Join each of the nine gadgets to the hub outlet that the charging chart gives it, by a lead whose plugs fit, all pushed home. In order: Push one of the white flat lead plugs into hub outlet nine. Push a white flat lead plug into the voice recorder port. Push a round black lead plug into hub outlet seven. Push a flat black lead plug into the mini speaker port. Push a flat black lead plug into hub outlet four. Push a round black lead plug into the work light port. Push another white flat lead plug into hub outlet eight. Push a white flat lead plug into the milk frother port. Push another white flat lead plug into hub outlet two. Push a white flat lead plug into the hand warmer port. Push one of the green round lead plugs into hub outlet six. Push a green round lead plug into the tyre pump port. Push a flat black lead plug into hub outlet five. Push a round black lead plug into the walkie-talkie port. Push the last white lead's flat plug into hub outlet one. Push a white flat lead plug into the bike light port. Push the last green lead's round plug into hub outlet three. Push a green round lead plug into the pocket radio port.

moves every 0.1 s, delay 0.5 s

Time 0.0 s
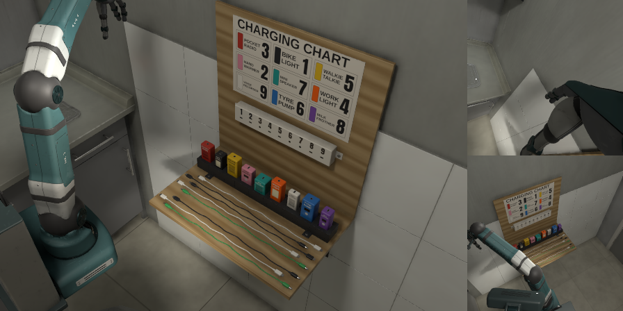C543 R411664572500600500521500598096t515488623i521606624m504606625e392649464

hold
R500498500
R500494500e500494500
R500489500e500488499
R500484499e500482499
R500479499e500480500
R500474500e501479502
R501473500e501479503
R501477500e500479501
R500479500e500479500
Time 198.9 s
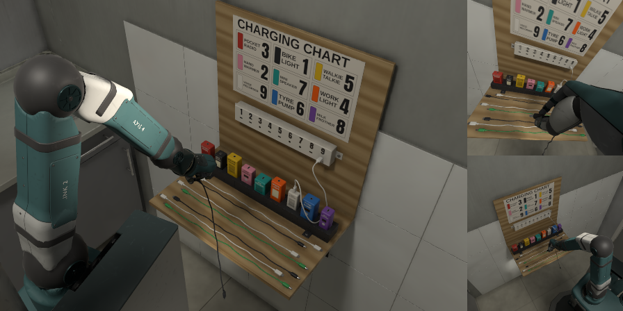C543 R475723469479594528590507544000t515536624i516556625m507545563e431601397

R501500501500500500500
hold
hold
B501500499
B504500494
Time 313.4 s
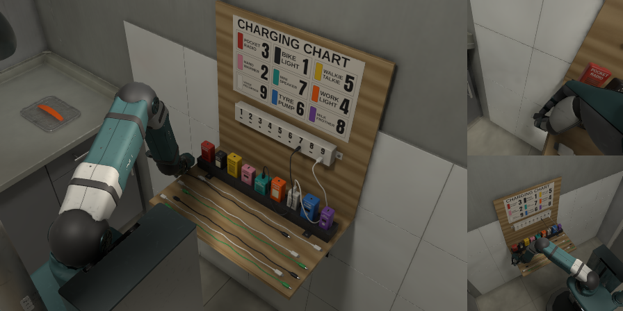C543 R452789542471593524564500577001t515535624i516558626m507545563e443661470

R505455495495501501500
R508447492494502501500
R510441491493502502500
R511439490492502502500
R512439490492502502500
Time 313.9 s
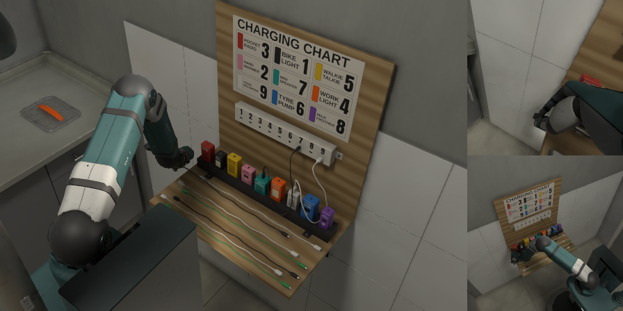C543 R452780542471593524564500577001t516535624i516557626m507545563e443655469

R512439489492503502500
R512438490492503502500
R513439489492503502500
R515440488492503502500
R516440487493504502500
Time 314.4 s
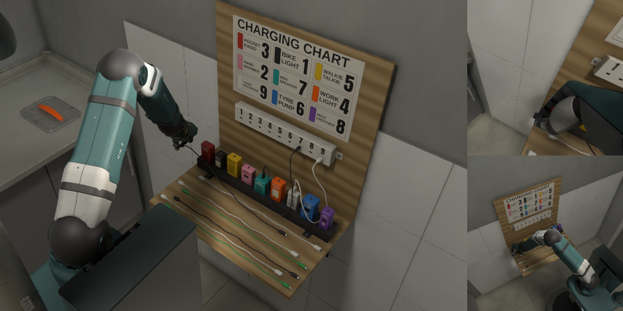C543 R457751538469594515567510574001t516536624i516558626m507545563e442632456

R518440486494504502500
R519441485494504502500
R519442486494504502500
R520442486494504502500
R520441486495505502500
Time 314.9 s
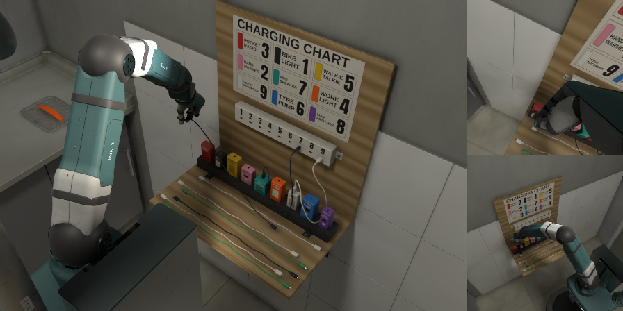C543 R464719531466594505570522568001t516536624i516558626m507545563e441615439

R520441485495505502500
R519441485494505502500
R519442485494504503500
R518444484495504503500
R507451481496503502500
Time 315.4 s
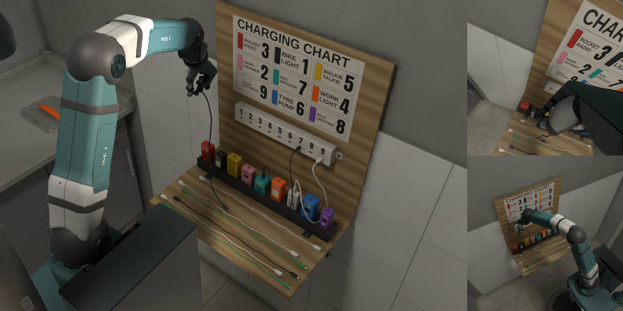C543 R473688523462593499575531559001t516536624i516558626m507545563e440607426

R494461479496501502500
R481477479497498501500
R474491481499496500500
R471498482499496500500
R470499482499496500500
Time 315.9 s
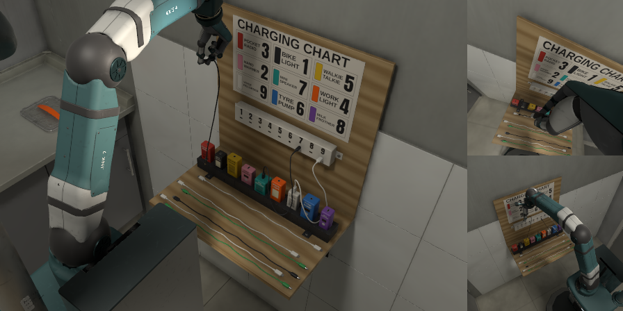C543 R482657515458591495578538550001t516536624i516558626m507545563e441605422

R470500482499495500500
R470500483500495500500
R470500483500495500500
R469500483499495500500
R469499483499494500500
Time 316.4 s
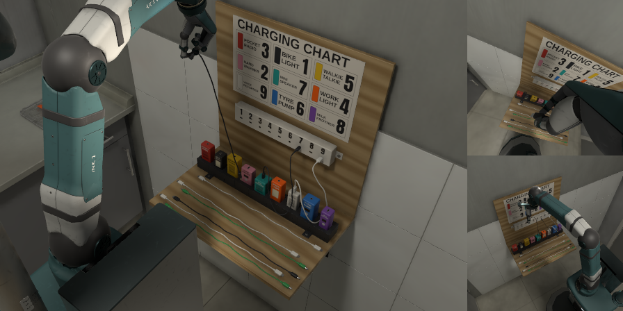C543 R470649504458590490575541552001t516536624i516558626m507545563e436601412

R470499483500494500500
R470500483500494500500
R469501483499493500500
R468505483499492500500
R468513483500493500500
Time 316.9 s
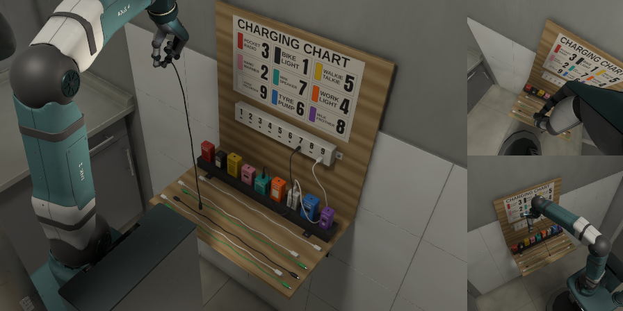C543 R455649494459590486570541559001t516536624i516558626m507545563e428598399

R476529487500495500500t501512496
R486545493500497500500
R494554499
R498557502
R500558501500500500500
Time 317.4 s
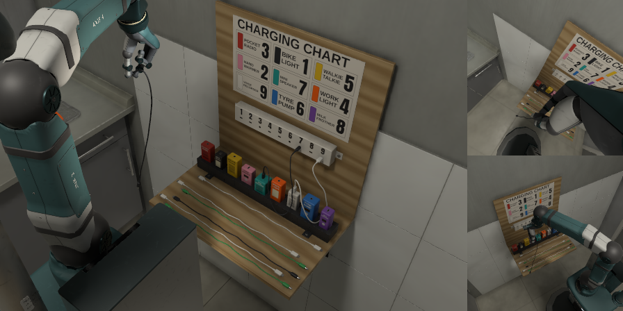C543 R439651485461590481562541567001t516536624i516558626m507545563e424598387

R501557500
R502557501
R502558501
R503558501
R507556499501501500500
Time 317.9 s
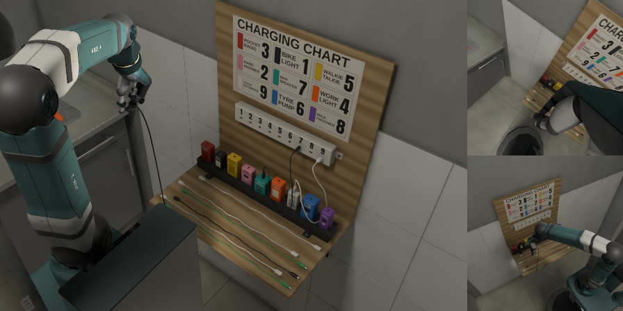C543 R434677482461590479559541570001t516536624i516558626m507545563e424598384

R522547496503503498500
R539536492505505497500
R552521488507507495500
R560510486507508494500
R564504485507508492500
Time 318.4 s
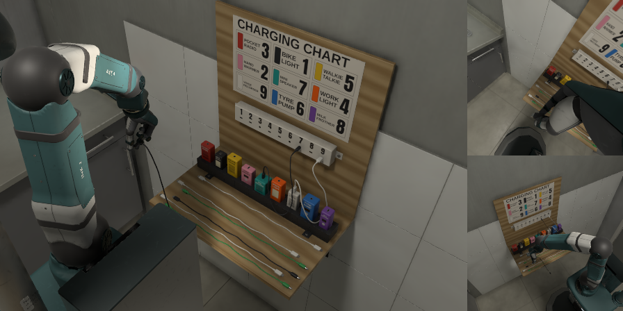C543 R434708482462590479559541569001t516535624i516558626m507545563e426598398

R565504485506507492500
R566504485505507491500
R566504484504506490500
R566504484504505489500
R564504484503505489500
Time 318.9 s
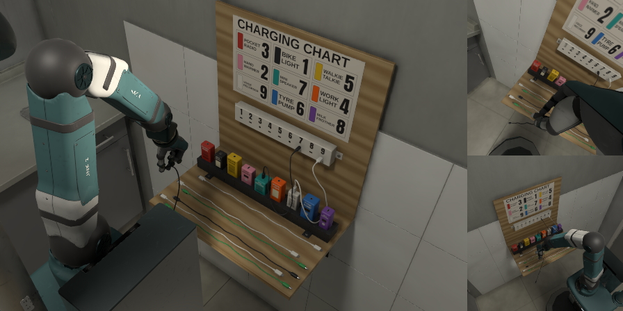C543 R457722478467594492569530566001t516535624i516558626m507545563e431599406

R553503487502504491500
R540502490501503493500
R523500493
hold
hold
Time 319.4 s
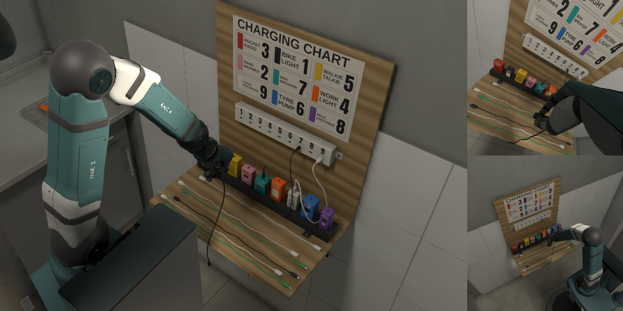C543 R489724472482598502579513560001t516535624i516558626m507545563e440601408

hold
R501500499
hold
hold
R501501499
